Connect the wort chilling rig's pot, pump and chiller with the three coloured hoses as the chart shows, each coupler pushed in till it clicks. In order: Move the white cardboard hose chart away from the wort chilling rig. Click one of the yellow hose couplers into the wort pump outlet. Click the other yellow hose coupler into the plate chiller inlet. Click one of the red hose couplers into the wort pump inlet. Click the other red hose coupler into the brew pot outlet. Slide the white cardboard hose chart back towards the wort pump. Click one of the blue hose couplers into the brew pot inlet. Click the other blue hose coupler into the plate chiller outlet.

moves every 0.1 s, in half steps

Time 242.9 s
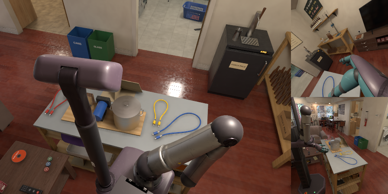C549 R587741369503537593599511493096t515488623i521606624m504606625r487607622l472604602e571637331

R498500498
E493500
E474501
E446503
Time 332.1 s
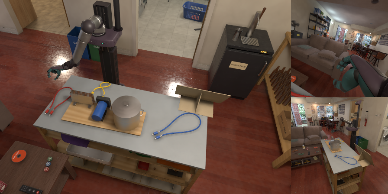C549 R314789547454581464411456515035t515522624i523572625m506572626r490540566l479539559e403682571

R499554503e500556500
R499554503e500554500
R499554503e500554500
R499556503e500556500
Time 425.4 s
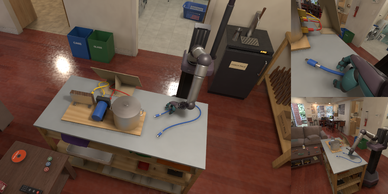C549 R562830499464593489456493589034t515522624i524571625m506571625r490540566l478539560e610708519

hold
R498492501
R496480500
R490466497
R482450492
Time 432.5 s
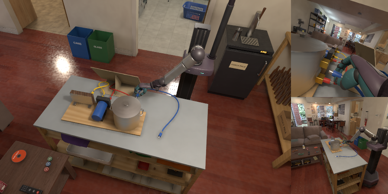C549 R493799517450583474414455523014t516530624i524559625m508559625r490542556l478542551e598701525

R436500518
R454506514
R473506508499498503500
hold
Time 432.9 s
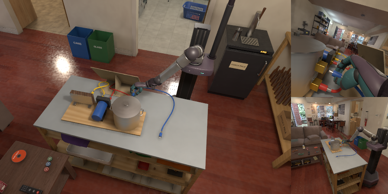C549 R485800519450582472413454519014t516530624i524559625m508559625r490542556l478542551e589702528

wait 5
R503498501
hold
hold
hold
R497496497504494499500
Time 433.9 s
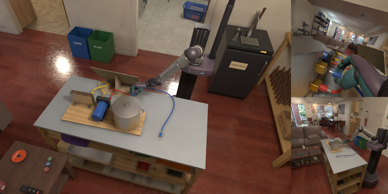C549 R485800518450582472414453519014t516530624i524559625m508559625r490542556l478542551e588702528

R493494494506488500500
R492494490
R494496490t502532487i498487495m497485493r500501500
R497498486500496500500
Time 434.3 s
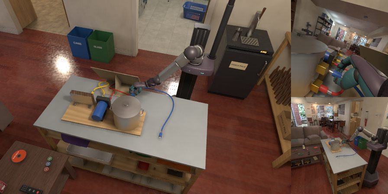C549 R484800517451583472413453514014t517530624i524559625m507559625r490542556l478542551e587702529

R498498488
R498498488t501531487m500487494
R498498488
hold
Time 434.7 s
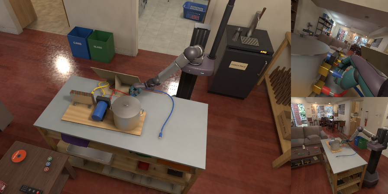C549 R483800515451583471413453513014t516530624i524559625m505559626r490543556l478542551e587702529

hold
hold
R503498501
R503498507
R504498511
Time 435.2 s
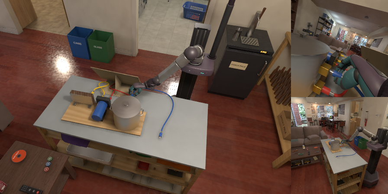C549 R484800515451583471413453513014t516530624i524559625m505559626r490543556l478542551e587702529

R505496513
R505496509
R506496504t501531487m500486493
R503496497
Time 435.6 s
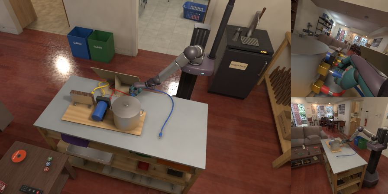C549 R484799516451583471413453513014t516530624i524559625m506559626r490543556l478542551e587701530

R502498493
R500498489
R498498490
R500498494
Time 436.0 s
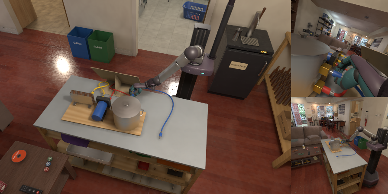C549 R484799514451583471413453513014t516530624i524559625m506559626r490543556l478542551e588702529

hold
hold
R500498496
R500498489
